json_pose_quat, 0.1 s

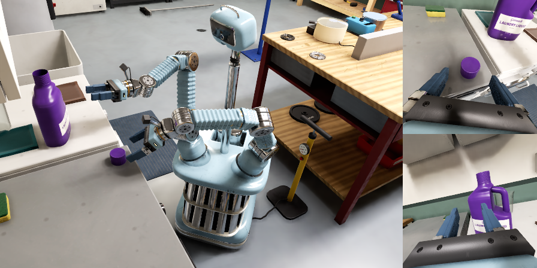R 409 -478 192, 75 -65 14, -65 -76 -4, 51. L 513 -273 62, 27 -77 -57, -94 -34 0, 94. Camera 1284 164 845, -76 -18 -63, -27 96 6
{"right": {"position": [0.409, -0.478, 0.192], "rotation": [0.250, 0.609, -0.240, 0.713], "gripper": 0.051}, "left": {"position": [0.513, -0.273, 0.062], "rotation": [0.267, 0.726, -0.510, 0.376], "gripper": 0.094}}

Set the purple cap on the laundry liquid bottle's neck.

{"right": {"position": [0.390, -0.508, 0.185], "rotation": [0.301, 0.612, -0.299, 0.668], "gripper": 0.043}, "left": {"position": [0.514, -0.273, 0.062], "rotation": [0.266, 0.725, -0.510, 0.378]}}
